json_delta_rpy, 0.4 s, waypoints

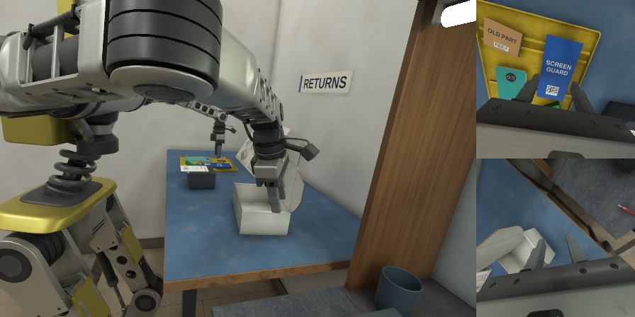R 486 -86 951, 29 17 -94, -35 -90 -27, 40. L 305 669 857, 1 1 -100, 22 -98 0, 61. Base. Camera 359 -588 1174, 5 97 -25, 99 -2 10

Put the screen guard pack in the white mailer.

{"right": {"position": {"x": 0.2, "y": 0.3, "z": -0.6}}, "left": {"position": {"x": -2.1, "y": -3.4, "z": -32.3}, "rotation": {"roll": 0.5, "pitch": -0.6, "yaw": -0.2}, "grip": 0.92}, "base": {"forward": 0.0, "left": 0.1, "turn_left": 0.0}}
